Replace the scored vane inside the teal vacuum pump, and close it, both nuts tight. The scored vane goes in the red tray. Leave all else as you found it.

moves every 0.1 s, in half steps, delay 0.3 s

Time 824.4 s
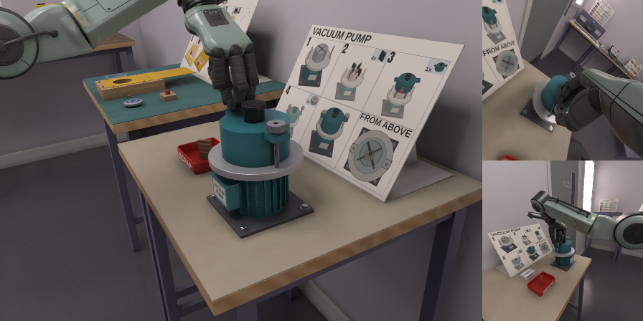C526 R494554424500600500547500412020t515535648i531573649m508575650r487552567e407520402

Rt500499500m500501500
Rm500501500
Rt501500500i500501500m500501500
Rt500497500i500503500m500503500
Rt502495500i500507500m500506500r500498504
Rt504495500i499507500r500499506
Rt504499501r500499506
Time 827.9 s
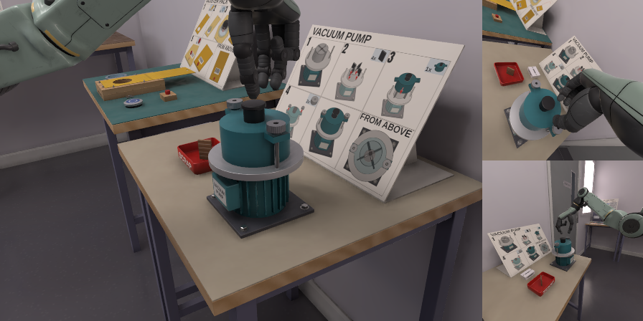C526 R506542399501600500537500593034t519530649i531583650m508583650r487548579e421518368

R510512478500440500500
R508512483500444500500
R505510488498450501500
R504510493498458501500
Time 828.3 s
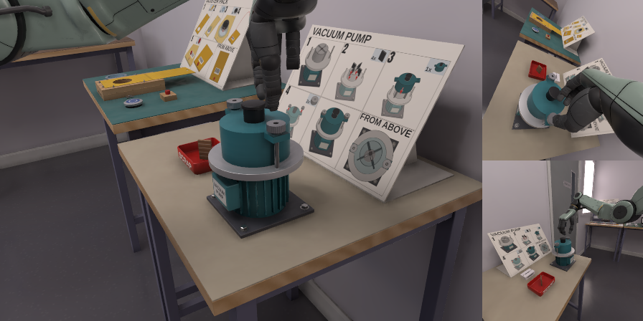C526 R509545394500600500487500599034t519530649i531583650m508583650r487548579e434505365

R503506497500472500500
hold
hold
hold
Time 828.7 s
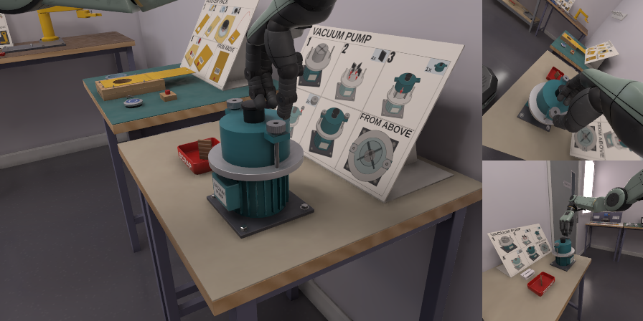C526 R510547392500600500457500590034t519530649i531583650m508583650r487548579e442493366

R499512498
R499522498
R499528498500498500500
R500526500
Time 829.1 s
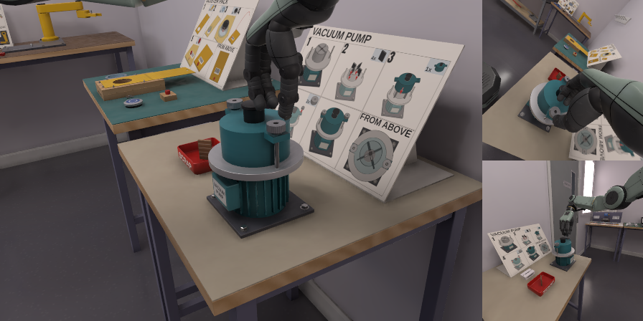C526 R510548392500600500456500590034t519530649i531583650m508583650r487548579e443493366

R500520500
R500514500
hold
hold
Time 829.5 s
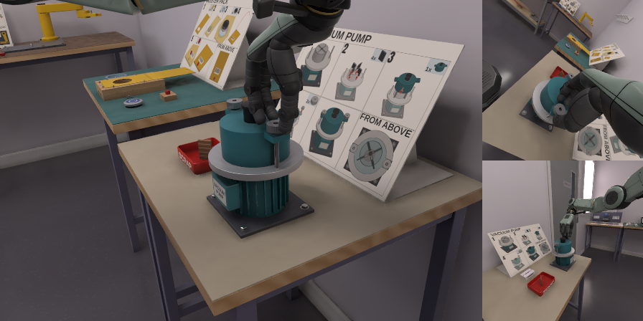C526 R510553392500600500455500589034t519530649i531583650m508582650r487548579e443493366

R498502501498500499500
Rm500502500
hold
Rt500502500i500497500m500499500
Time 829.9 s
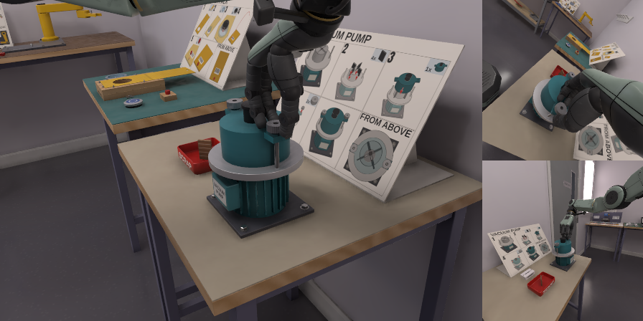C526 R510554391500600500456500590033t519530649i531583650m508581650r487548579e443493366

Rt500505500i500494500m500496500
Ri500494500
R501500502500500500500t500505500i500494500m500496500
Rt500499500i500493500m500501500
Ri500493500
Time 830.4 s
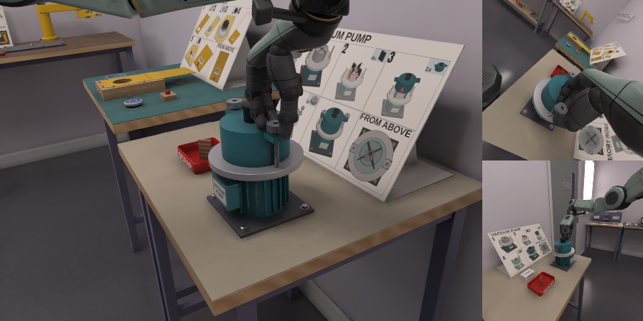C526 R510554392500600500456501590026t519533649i531578650m508579650r487548579e442494366

Rt501506498i500497498m500497499
Rt501517496i499493497m500492498r500500497
Rt502525493i498489495m500489496r500500496
Rt501519495i498490497m500492497
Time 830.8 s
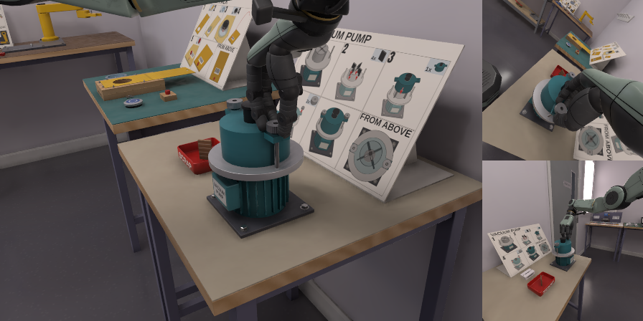C526 R510554392500600500456500590024t519533649i531574651m508578649r487548579e443493367

R500498500500504500500t501517495r500500497
R500498500500524500500r500500497
R500500500500544500500t501518495r500500497
R500498500499552498500t502519494m499490496r500501497
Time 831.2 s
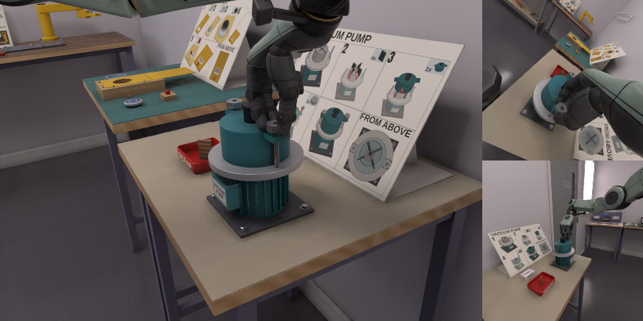C526 R510554392500600500457500590021t520536648i531574650m508577649r487548575e442494366

R502498499499558498500t504521493i498489496m499488495r500501497
R502500501502568499500t506522493i498488496m499487495r500501497
R502500501502574499500t507523493r500501497
R502498499499576498500t508523493
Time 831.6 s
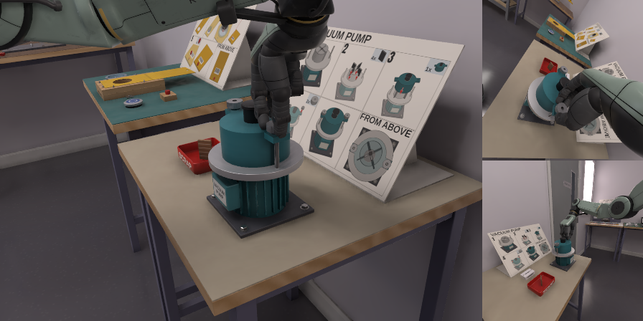C526 R510554392500600499493501600020t516537648i531574650m508577649r487549571e432507364

R502500499499580498500
R502500499499580498500t510523493r500502499
R504500499499578498500
R502500499500578500500
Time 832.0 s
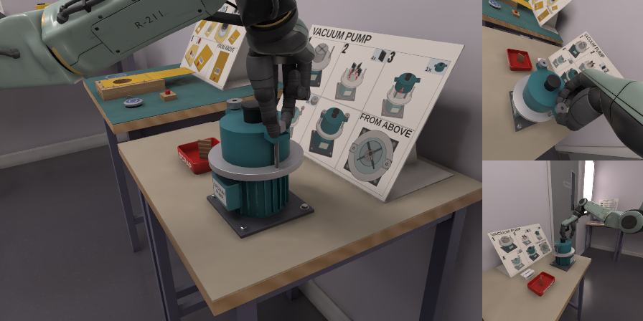C526 R510554392500600499549501587019t514537648i532573650m508577649r487550569e417521365

R501500498500576500500t514523493i496488496
R501500498499574498500
R497500503499572498500t516523493i496485495m500492497
R497500505498572501500
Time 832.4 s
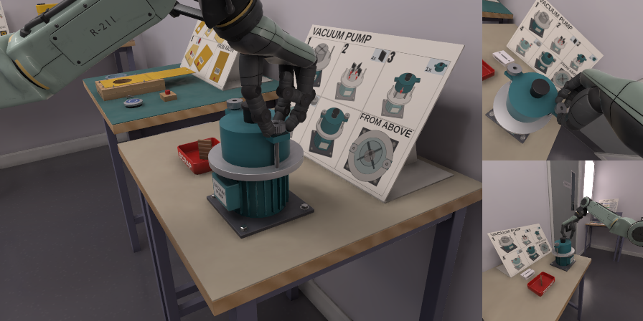C526 R510554391500600500589500545017t512538647i533575650m507574648r487552568e406528369

R496500507498570501500t516522493i496483494m500498499
R498500507498552501500
R500500506498524501500t518523492
hold
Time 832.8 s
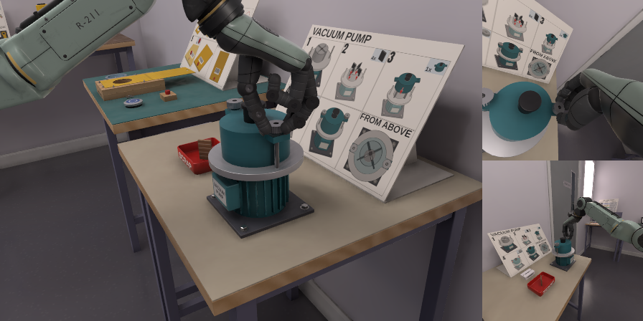C526 R510554391501600500600499492015t513538647i533576650m507570647r487552568e401530375

hold
Rt516521493
Rt509510498i498492498
Rt501500500i501500500m500501500
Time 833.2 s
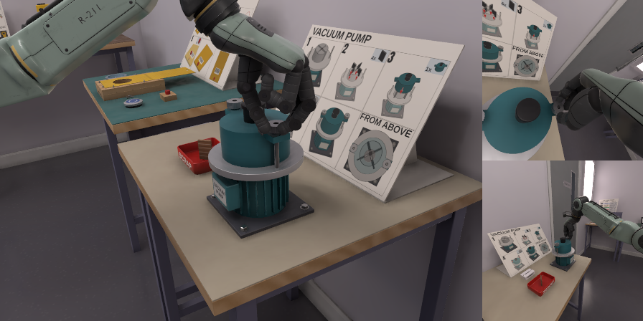C526 R510554390501600499598499482014t513539647i531576650m507568646r487552568e401530376

Rt500499500i500501500
Rm500501500
Rt502500500i499501500m500501500
Rt503500500i500502500m500502500
Rt504496500i500506500m500506501r500499501
